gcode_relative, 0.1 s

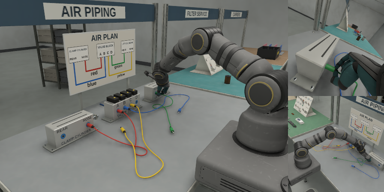R 602 -286 36, 37 -3 -93, -11 -99 -1, 0, tips 12 31 89, 15 46 92, 5 37 52. Base. Camera -11 650 450, 57 -74 -35, -79 -61 1

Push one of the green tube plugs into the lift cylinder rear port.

G91 G1 X-3.6 Y-0.4 Z-0.2 A0.0 B0.0 C0.0 S0.6
